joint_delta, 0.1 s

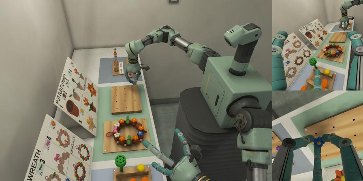R joints 101 66 -100 108 128 -107 37, 447 -376 82, 0 0 -100, 78 62 0, 23, tips 0 -18 146, 18 10 147, -17 9 147. L joints 12 51 31 124 -86 80 -125, 406 289 294, 52 -85 -7, -82 -52 23, 142, tips 0 82 147, 71 -41 147, -71 -41 147. Torso joints 252. Base. Camera 515 683 871, -6 -77 -63, -100 9 -1

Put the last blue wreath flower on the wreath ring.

R510452506532517491504486t500503499i493497497m507496497 L500500499499500500500500 B500500500
